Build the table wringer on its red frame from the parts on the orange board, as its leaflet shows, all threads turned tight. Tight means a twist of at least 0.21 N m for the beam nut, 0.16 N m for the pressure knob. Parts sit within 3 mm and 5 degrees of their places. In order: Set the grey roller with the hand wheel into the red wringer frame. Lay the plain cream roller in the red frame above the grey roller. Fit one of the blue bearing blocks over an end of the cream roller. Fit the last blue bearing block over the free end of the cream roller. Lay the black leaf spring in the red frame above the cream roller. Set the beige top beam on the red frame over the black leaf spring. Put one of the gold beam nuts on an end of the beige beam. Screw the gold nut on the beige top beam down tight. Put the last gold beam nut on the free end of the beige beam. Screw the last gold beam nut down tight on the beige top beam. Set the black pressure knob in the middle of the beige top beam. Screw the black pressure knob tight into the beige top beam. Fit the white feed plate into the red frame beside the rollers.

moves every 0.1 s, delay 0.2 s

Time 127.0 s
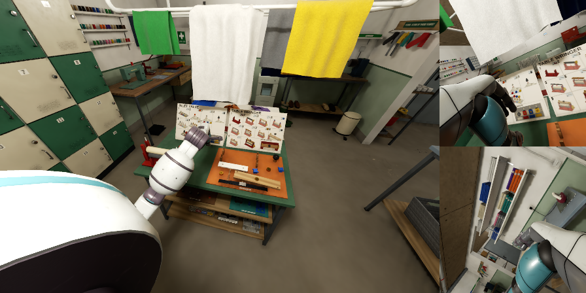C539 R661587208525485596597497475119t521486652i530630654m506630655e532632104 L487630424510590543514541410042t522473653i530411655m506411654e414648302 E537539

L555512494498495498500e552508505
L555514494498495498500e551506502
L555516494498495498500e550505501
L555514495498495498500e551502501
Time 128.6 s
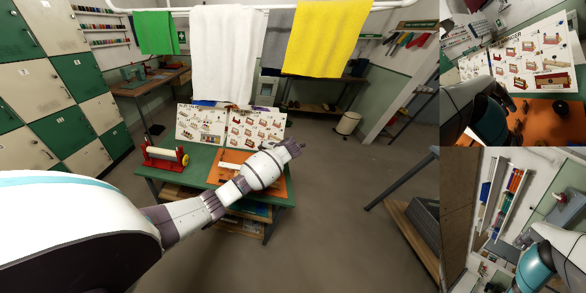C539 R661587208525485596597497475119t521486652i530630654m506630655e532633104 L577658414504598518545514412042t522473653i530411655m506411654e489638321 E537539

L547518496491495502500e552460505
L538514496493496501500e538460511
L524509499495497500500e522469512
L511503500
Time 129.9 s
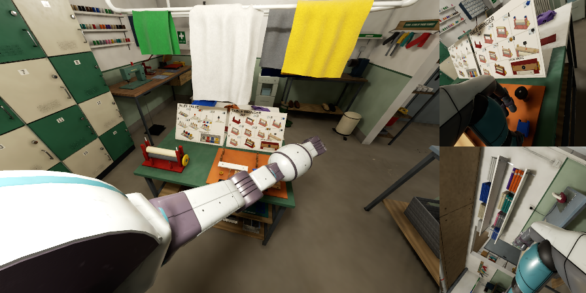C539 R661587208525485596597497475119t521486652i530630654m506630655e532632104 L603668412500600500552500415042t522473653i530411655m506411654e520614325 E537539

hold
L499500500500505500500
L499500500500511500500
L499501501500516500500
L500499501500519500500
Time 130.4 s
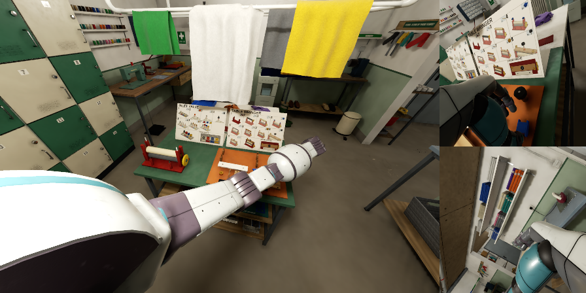C539 R661587208525485596597497475119t521486652i530630654m506630655e532632104 L602668412500600500546500411042t522473653i530411655m506411654e517617325 E537539

L499500500500520500500
L499500500500520499500
L499501500500519499500
L500500501500520499500
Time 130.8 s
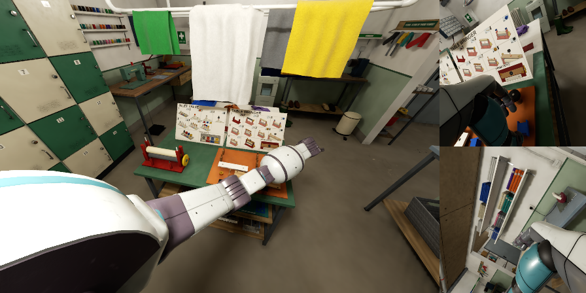C539 R661587208524485596597497475119t521486652i530630654m506630655e532632104 L602668412499600500523501403042t522473653i530411655m506411654e510621326 E537539

L500500501500520499500e476508507
L499500501500520499500
L499500500500520499500
L499500500500520499500
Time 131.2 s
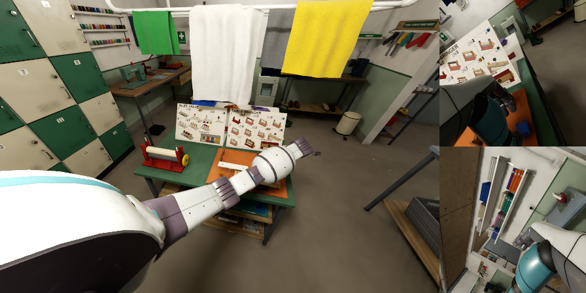C539 R661587208524485596597497475119t521486652i530630654m506630655e532632104 L602667412500600501495501400042t522473653i530411655m506411654e501626328 E537539

L500499500499519499500
L499499501499519499500
L499500501499520499500
L499501501500520499500
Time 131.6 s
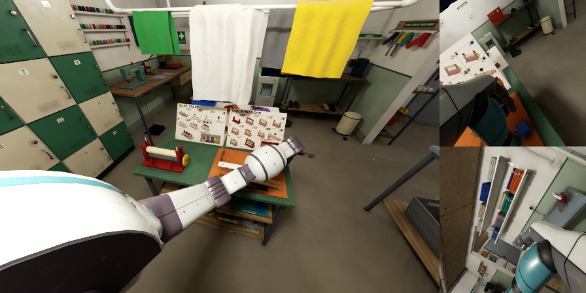C539 R661587208524485596597497475119t521486652i530630654m506630655e532632104 L602667411500600501467501406042t522473653i530411655m506411654e493628331 E537539

L499500501500520499500
L499500501499520500500e485494512
L500499501499520500500
L499499501499520499500
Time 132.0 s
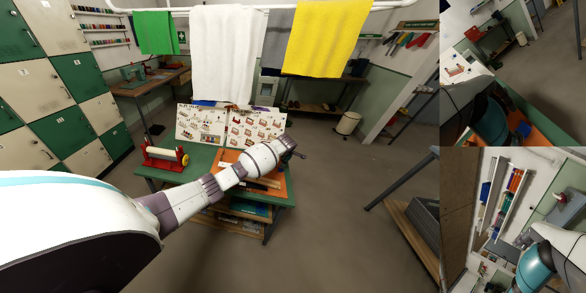C539 R661587208524485596597497475119t521486652i530630654m506630655e532632104 L602668412500600502441501419042t522473653i530411655m506411654e487627334 E537539

L500499500499519499500
L499499501499519499500
L500500500499520500500
L499500501499520500500
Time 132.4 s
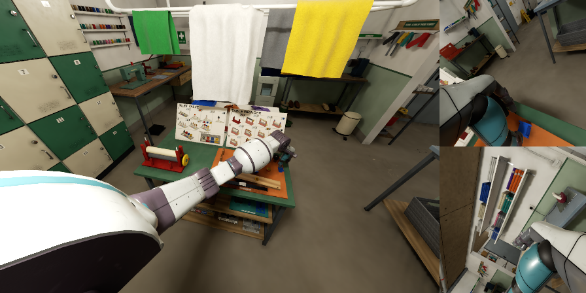C539 R661587208525485596597497475119t521486652i530630654m506630655e532632104 L602667411500600501419501442042t522473653i530411655m506411654e482623339 E537539

L499500501499520500500
L499499501499520499500
L499500500499520500500
L500499501499519500500
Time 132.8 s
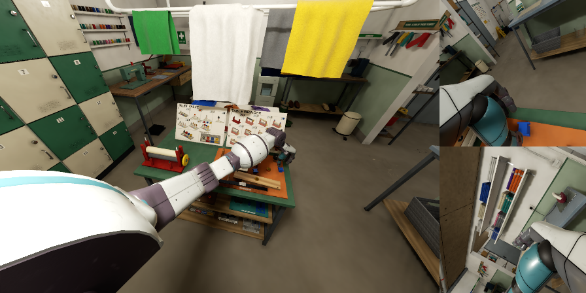C539 R661587208525485596597497475119t521486652i530630654m506630655e532632104 L601667411500600501405500468042t522473653i530411655m506411654e482619343 E537539

L500499500499519500500
L500500500499519500500
L500500500499516500500
L500500500499512500500
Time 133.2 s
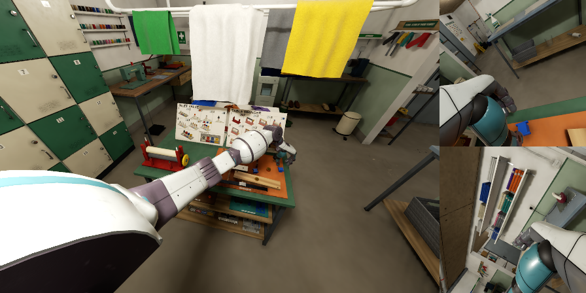C539 R661587208525485596597497475119t521486652i530630654m506630655e532632104 L601667411500600501400500492042t522473653i530411655m506411654e485615345 E537539

hold
L500500500500502500500
hold
hold
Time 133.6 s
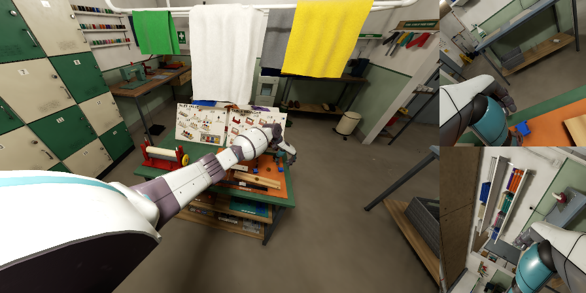C539 R661587208525485596597497475119t521486652i530630654m506630655e532632104 L601667411500600500400500507042t522473653i530411655m506411654e489612346 E537539

L501508500
L501518500500501501500
L501525500500502501500
L501524501t500498500i500503499m500501500
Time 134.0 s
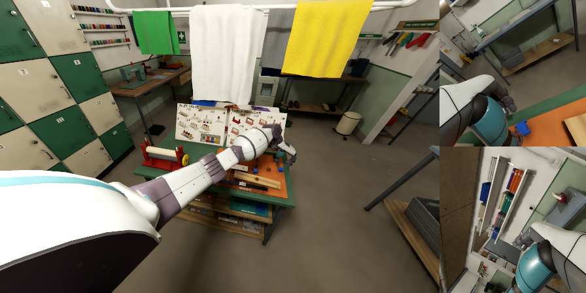C539 R661587208525485596597497475119t521486652i530630654m506630655e532632104 L601671411500600500400500508042t522473653i530411655m506411654e490612346 E537539

L500522500t500495500i500507499m500505500
L500519499t500491500i500510500m500508500
L500511500t500490500i500506500m500510500
Lt500496500i500504500m500504500
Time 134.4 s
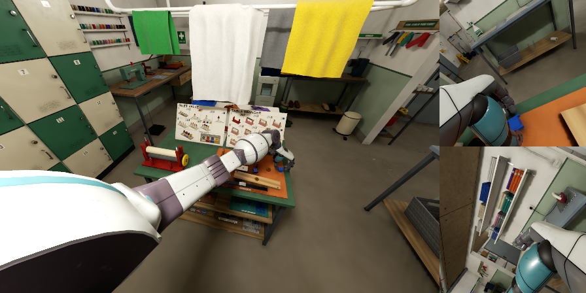C539 R661587208525485596597497475119t521486652i530630654m506630655e532632104 L601680411499600500400499509033t522469653i530417654m506415654e493612344 E537539

Lt500501500i500501500m500499500
Lt501488497i500509498m500503499
Lt502476492i500516495m500507497
Lt503469489i499520493m500510496
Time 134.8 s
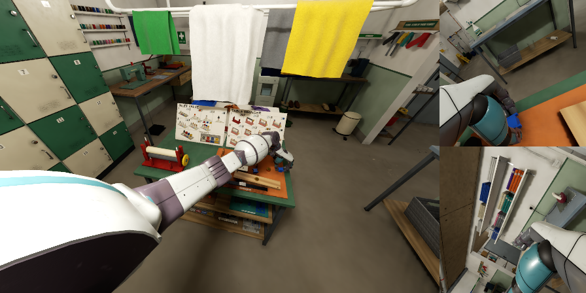C539 R661587208525485596597497475119t521486652i530630654m506630655e532632104 L601681412500600500400500509029t522467654i530419655m506418654e494612344 E537539

Lt503472490
Lt503472491m501510497
L499497500i500520493
L498486500501499500500t502473491
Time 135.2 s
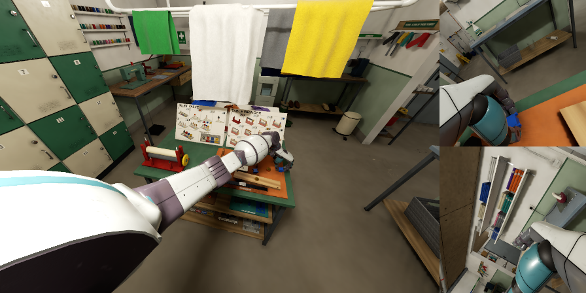C539 R661587208525485596597497475119t521486652i530630654m506630655e532632104 L601681411500600500400499509024t522464653i529420654m505419654e494612344 E537539

L495474501502497499500t502475492i500519494m500509497
L482470502504492499500t502476493i500517495m500508497e460512505
L469473503507486498500t502477493e442519503
L459478504508483497500t502478493i499516495e435523499
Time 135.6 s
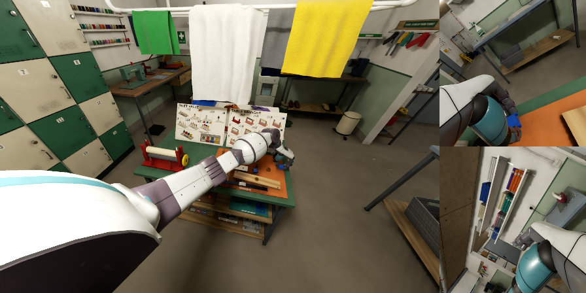C539 R661587208524485596597497475119t521486652i530630654m506630655e532632104 L600674412500600502400500506025t522464653i530420654m506419654e490614344 E537539

L457481503508483496500t502479493i499515495m500507497
L455485504508484496500t502480494
L456485505509484496500i500514496m500507498
L455486505508483495500t502478494i500515496
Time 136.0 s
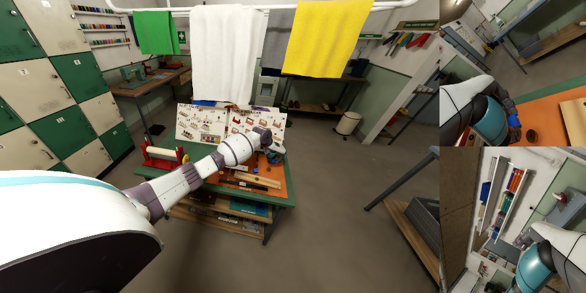C539 R661587208524485596597497475119t521486652i530630654m506630655e532632104 L582664414503599516402506480025t522465653i530421655m506419654e460624344 E537539

L454487504508483495500t502477493i500516495
L452488505508483495500
L453488506507483494500
L453489506507483493500t502479494i499515495
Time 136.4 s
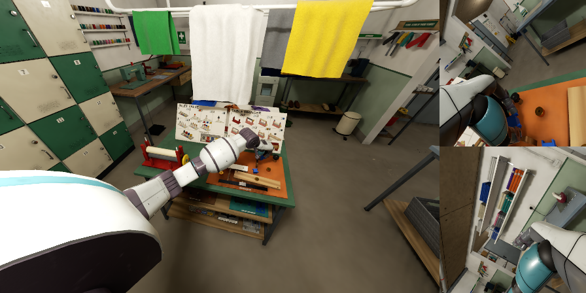C539 R661587208524485596597497475119t521486652i530630654m506630655e532632104 L565658416505596527409515461025t521465653i530421655m505419654e444629339 E537539

L452489506506483493500
L450490505506483494500
L450490506505482493500
L449491507502482493500
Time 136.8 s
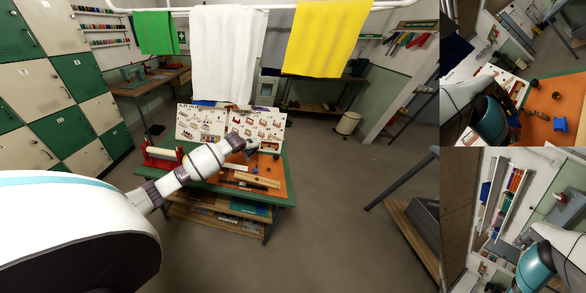C539 R661587208524485596597497475119t521486652i530630654m506630655e532632104 L545653419507593536424528442025t521465653i530421655m505419654e427634330 E537539

L448490508500482493500
L448489508499482493500
L448491507499482493500
L447491507499482493500
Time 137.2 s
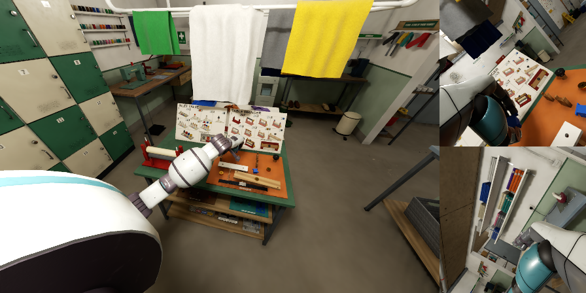C539 R661587208524485596597497475119t521486652i530630654m506630655e532632104 L524648422508591540444537426025t521465653i530421655m505419654e416639319 E537539

L447492507499481493500
L447492508499481493500
L447492508499481494500
L447492508498482494500
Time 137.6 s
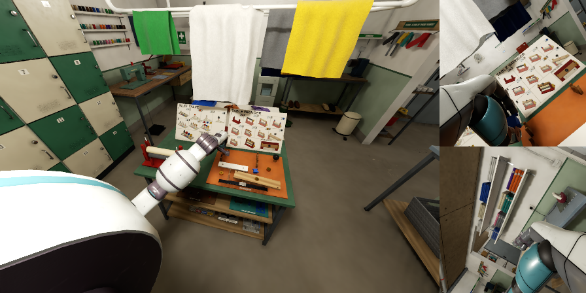C539 R661587208524485596597497475119t521486652i530630654m506630655e532632104 L503644425508591541469541414025t521465653i530421655m505419654e410643309 E537539

L447492508498482493500
L446493508499481493500
L447493507499481493500
L447494507498482493500t502480494i500514495
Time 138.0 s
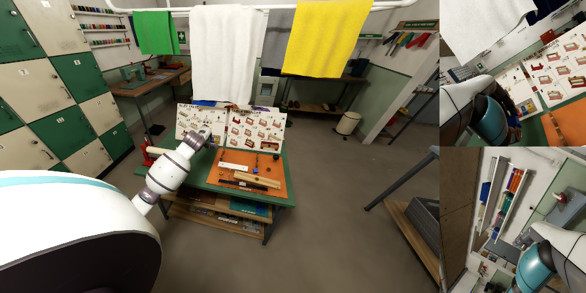C539 R661587208524485596597497475119t521486652i530630654m506630655e532632104 L481640428508591541496541409025t521465653i530421655m505419654e408646302 E537539

L447494507498482493500
L447495508498481493500e504504495
L447495508498481493500
L447495508497481494500t502478494i499515496m501508497
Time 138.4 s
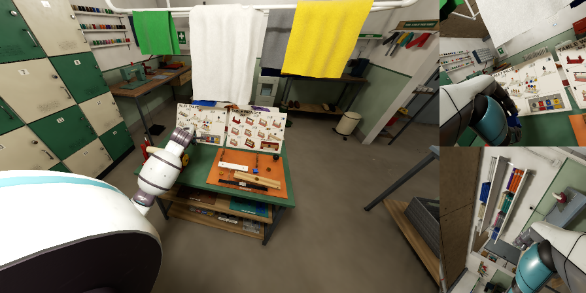C539 R661587208524485596597497475119t521486652i530630654m506630655e532632104 L459636431508591541524538411025t521465653i530421654m505419654e409649297 E537539

L448496507496482494500
L449495508494482495500
L450496508492482495500e503492519
L451496509491482496500e501489523
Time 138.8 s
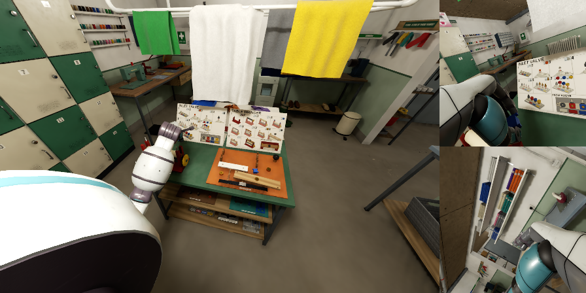C539 R661587208525485596597497475119t521486652i530630654m506630655e532632104 L438634434507592539549531419025t521465653i530421655m506419654e411650297 E537539

L451498509491483497500t502479494i500514495m500507497e500488524
L451498508490483497500e500487526
L451498508490483497500t502480494e498484527
L453499508490483498500e497482527
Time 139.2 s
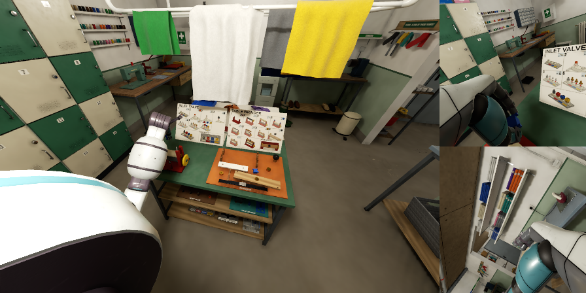C539 R661587208525485596597497475119t521486652i530630654m506630655e532632104 L417632438504596529570518430025t521465653i530421655m506419654e412646306 E537539

L453500508490482499500t502478494i499515496e496480527
L454503508490482499500e495479527
L454504508490483500500t503477493i499515495e494477526
L455508508490483500500e494477524
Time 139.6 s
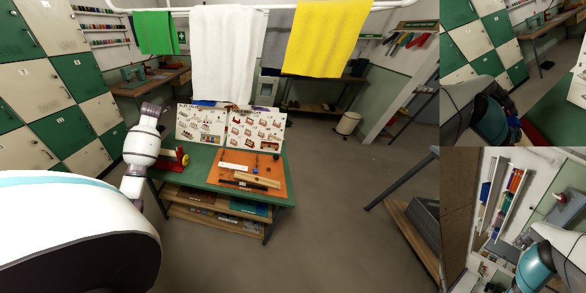C539 R661587208525485596597497475119t521486652i530630654m506630655e532632104 L397631440502599517585507448025t521465653i530421655m506419654e411639317 E537539

L458511508491484501500t502479494
L469517506492487501500
L481518503494490501500
L492513501496494501500
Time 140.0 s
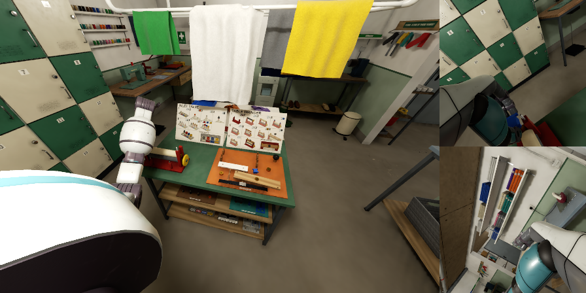C539 R661587208525485596597497475119t521486652i530630654m506630655e532632104 L378636443500600503596500471025t521465653i529421654m506420654e409628328 E537539

hold
L500500500
hold
L500502500501500501500
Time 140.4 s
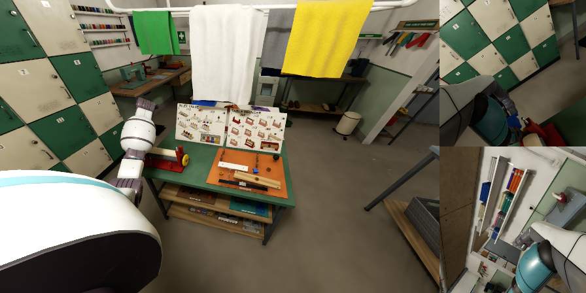C539 R661587208525485596597497475119t521486652i530630654m506630655e532632104 L376639444500600499597500476025t521465653i529421654m506420654e409627330 E537539

L499508501
L499515502501499500500
L499518501
L500517500
